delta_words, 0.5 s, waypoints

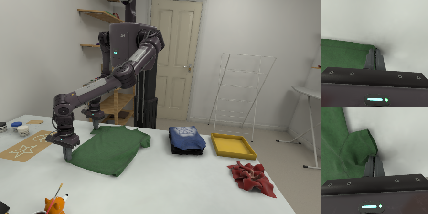R -394 533 983, 0 100 0, -96 0 29, 3. L -412 533 666, -2 100 -5, -96 0 29, 3. Base. Camera 548, 2 34 94, 100 -7 0

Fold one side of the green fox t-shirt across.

R right 16 up 17 near 4 tipright 1 close 3 L right 5 up 6 near 1 open 3 B500500500
